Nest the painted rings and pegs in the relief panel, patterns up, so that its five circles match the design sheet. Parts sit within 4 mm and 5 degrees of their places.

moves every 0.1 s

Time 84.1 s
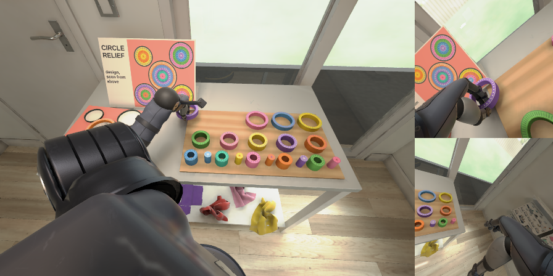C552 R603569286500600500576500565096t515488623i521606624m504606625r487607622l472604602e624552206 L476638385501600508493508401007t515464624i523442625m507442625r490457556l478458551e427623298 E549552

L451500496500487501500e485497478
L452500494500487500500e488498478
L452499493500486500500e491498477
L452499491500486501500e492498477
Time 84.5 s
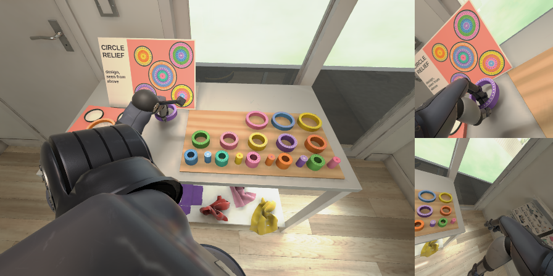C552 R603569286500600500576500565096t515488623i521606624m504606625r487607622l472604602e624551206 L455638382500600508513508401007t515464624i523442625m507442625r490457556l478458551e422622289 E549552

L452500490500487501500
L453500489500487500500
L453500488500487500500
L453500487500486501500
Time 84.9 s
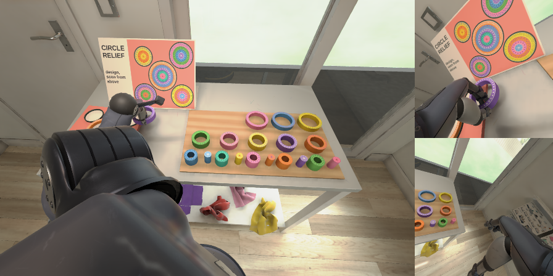C552 R603569286500600500576500565096t515488623i521606624m504606625r487607622l472604602e624552206 L434638378499600508532508405007t515464624i523442625m507442625r490457556l478458551e419621279 E549552

L453500486500486501500
L453499484501487501500
L454500483501487501500e495496481
L454500482500487501500e495495483
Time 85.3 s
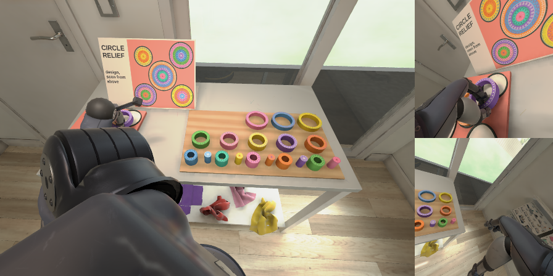C552 R603569286500600500576500565096t515488623i521606624m504606625r487607622l472604602e623551206 L414638371496600508550509414007t515464624i523442625m507442625r490457556l478458551e418620271 E549552

L454500481500487500500e497495484
L455500480500488500500
L456500479500488501500
L456500478500488501500t503484495i499509497
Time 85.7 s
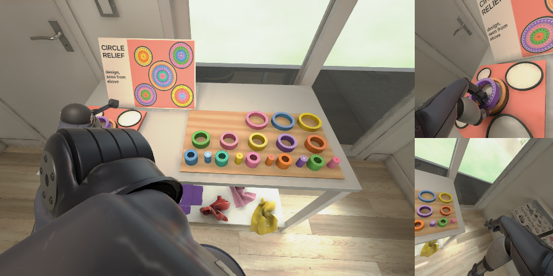C552 R603569286500600500576500565096t515488623i521606624m504606625r487607622l472604602e624552206 L395638363495600507565509424007t515464624i523442625m507442625r490457556l478458551e417618264 E549552

L457500477500488501500
L460501477500489500500
L464502479500490500500
L474508485500493501500
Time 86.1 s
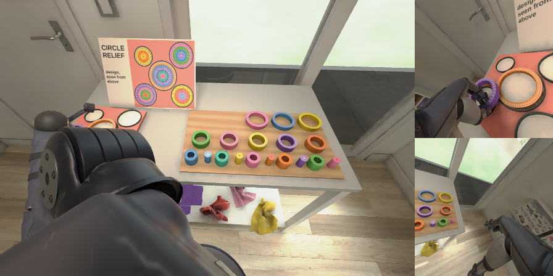C552 R603569286500600500576500565096t515488623i521606624m504606625r487607622l472604602e624552206 L377638353494600507576509436007t516464624i524442625m507442625r490457556l478458551e417617259 E549552

L485513491500495501500
L494510496
hold
L500500500
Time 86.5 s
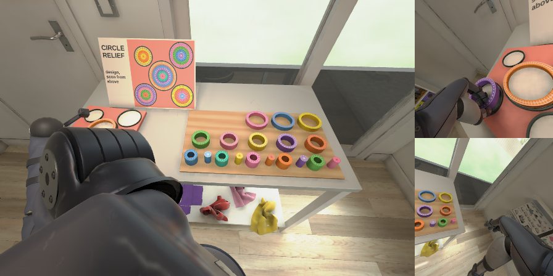C552 R603569286500600500576500565096t515488623i521606624m504606625r487607622l472604602e623551206 L373642351493600506579510439007t516464624i524442626m507442625r490457556l478458551e418617258 E549552

hold
L500500500
L500504500
L500508499
L499507499
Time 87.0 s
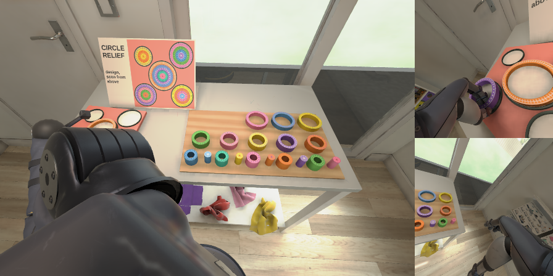C552 R603569286500600500576500565096t515488623i521606624m504606625r487607622l472604602e624551206 L373644351493600506579510439007t516464624i524442626m507442625r490457556l478458551e419618258 E549552

L499504499
L500502500t501483494m499507497
L500501501
L500501501
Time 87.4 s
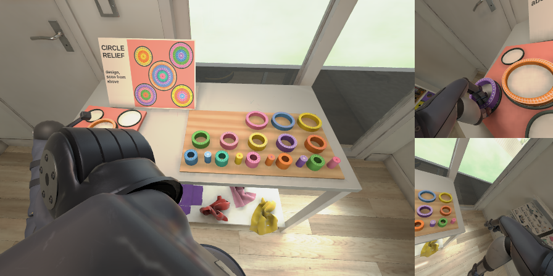C552 R603569286500600500576500565096t515488623i521606624m504606625r487607622l472604602e623551206 L373645351493600506579510439007t516464624i524442626m506442625r490457556l478458551e419618258 E549552

L501501500t501487496i499507498m499506498
L501501499t501496499i500502499m500502499
L501501499t500501500i500499500m500499500
L500501500t500502500i500498500m500498500
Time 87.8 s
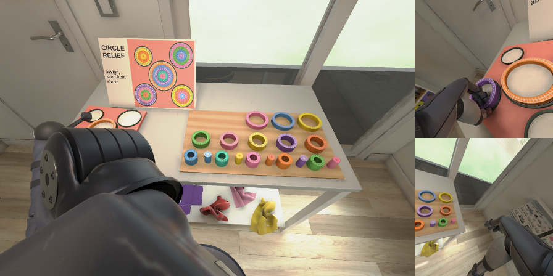C552 R603569286500600500576500565096t515488623i521606624m504606625r487607622l472604602e624551206 L373646351493600506579510439010t516466625i524441626m506440626r490457556l478458551e419618257 E549552

L500501500t500503500i500497500m500497500
L500501500t500504500i500496500m500496500
Lt500507500i500493500m500493500r500502504l501502502
Ll500501503
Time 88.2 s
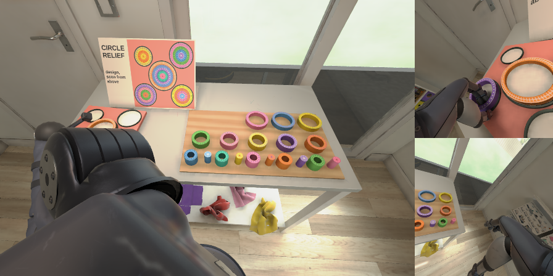C552 R603569286500600500576500565096t515488623i521606624m504606625r487607622l472604602e623551206 L373646351492600506579510439022t516471625i524435626m506435626r490458558l479459552e420618257 E549552

Lr500502507l500502505
Lr500500504
L500492500r500500504
L502480501500501499500t499500500r500500502l500500502e490492501
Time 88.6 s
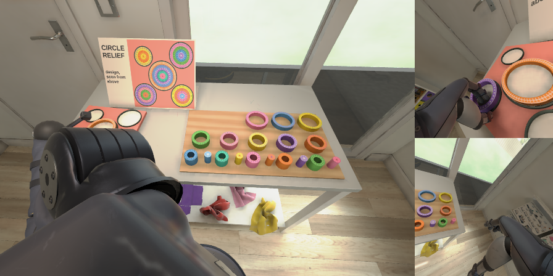C552 R603569286500600500576500565096t515488623i521606624m504606625r487607622l472604602e624552206 L373644351493600506579510439026t516474625i524433626m506432626r490459563l478461557e419618257 E549552

L515478509500504499500r500500502e490493504
L534485518500509500500r500500502l501500502
L547493524500512500500
L551497525500513500500r500501501
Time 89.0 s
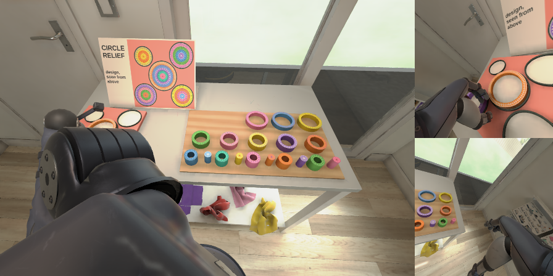C552 R603569286500600500576500565096t515488623i521606624m504606625r487607622l472604602e623552206 L388638358494600507570509429026t515474625i524433626m506432626r490459566l479461559e417618261 E549552

L551499524500514500500l500500501
L552500523500514500500
L552500522499515500500e500503517
L553500521499515499500e499502518
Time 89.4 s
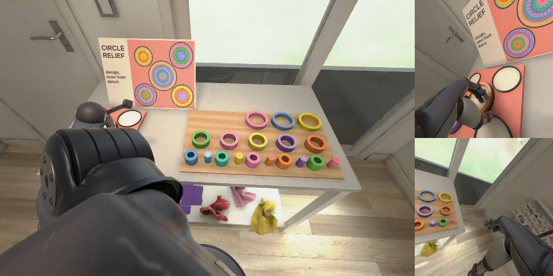C552 R603569286500600500576500565096t515488623i521606624m504606625r487607622l472604602e624552206 L410638368495600508553509416026t515474625i524433626m506432626r490460566l479461560e418620267 E549552

L553500520500515499500e500503519
L554500519500515499500
L554500518500516499500
L554500517500516500500
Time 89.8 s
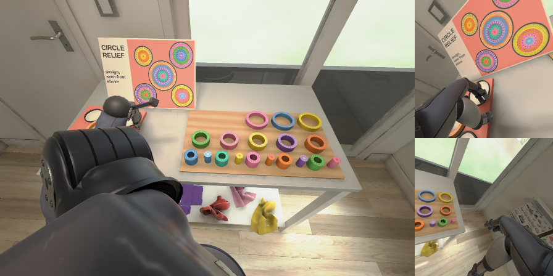C552 R603569286500600500576500565096t515488623i521606624m504606625r487607622l472604602e623551206 L434638376497600508533509406026t515474625i524433626m506432626r490460566l479461560e419621276 E549552

L554500516500516500500
L555500514500515499500
L555500513500515499500e506501527
L556500512500516500500
